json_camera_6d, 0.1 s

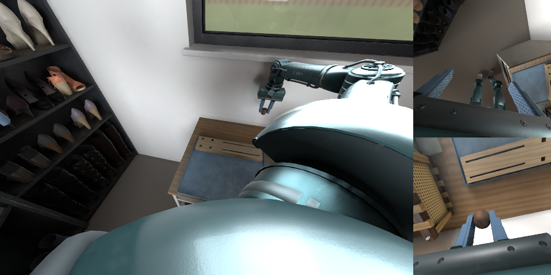R 300 -142 715, -1 69 73, -97 -18 15, 28. L -459 -9 249, 0 68 73, 74 -49 46, 110. Base. Head -42 47. Camera 672, 0 -68 -73
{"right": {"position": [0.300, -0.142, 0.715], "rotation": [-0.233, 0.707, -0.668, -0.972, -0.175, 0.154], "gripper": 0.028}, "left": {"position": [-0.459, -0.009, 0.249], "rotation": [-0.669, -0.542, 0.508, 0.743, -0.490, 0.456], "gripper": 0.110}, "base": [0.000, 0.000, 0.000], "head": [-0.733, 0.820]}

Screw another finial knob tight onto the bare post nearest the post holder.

{"right": {"position": [0.302, -0.141, 0.716], "rotation": [-0.233, 0.707, -0.668, -0.972, -0.178, 0.152], "gripper": 0.000}, "left": {"position": [-0.457, -0.009, 0.249], "rotation": [-0.669, -0.544, 0.506, 0.743, -0.489, 0.457], "gripper": 0.110}, "base": [-0.038, -0.025, 0.012], "head": [-0.733, 0.820]}
